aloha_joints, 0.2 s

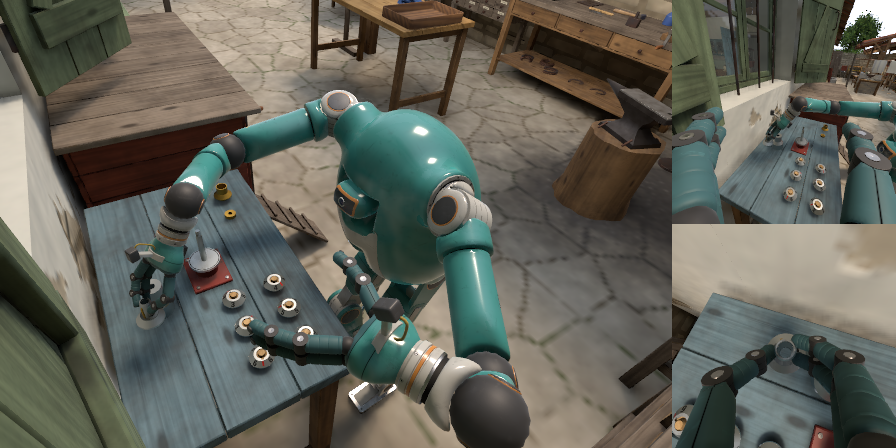R joints 91 29 -51 77 -129 78 -50, 661 22 148, 54 23 -81, 37 -93 -1, 15, tips 0 -16 145, 12 16 147, -12 16 146. L joints 53 65 30 83 -54 90 -123, 471 359 452, 35 -93 -7, -93 -36 2, 126, tips 0 75 145, 12 -74 147, -12 -74 147. Torso joints 451. Base. Camera 612 625 852, -41 -61 -68, -86 51 6
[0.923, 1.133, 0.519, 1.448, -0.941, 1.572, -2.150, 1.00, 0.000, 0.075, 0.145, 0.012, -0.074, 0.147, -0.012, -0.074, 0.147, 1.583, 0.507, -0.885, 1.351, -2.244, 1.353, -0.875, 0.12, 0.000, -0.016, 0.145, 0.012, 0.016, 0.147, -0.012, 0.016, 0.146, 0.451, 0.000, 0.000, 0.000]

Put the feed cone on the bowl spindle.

[0.924, 1.134, 0.519, 1.448, -0.941, 1.572, -2.149, 1.00, 0.000, 0.075, 0.145, 0.012, -0.074, 0.147, -0.012, -0.074, 0.147, 1.577, 0.637, -0.829, 1.571, -2.213, 1.506, -0.741, 0.00, 0.000, -0.008, 0.142, 0.012, 0.010, 0.145, -0.012, 0.010, 0.145, 0.451, 0.000, 0.000, 0.000]
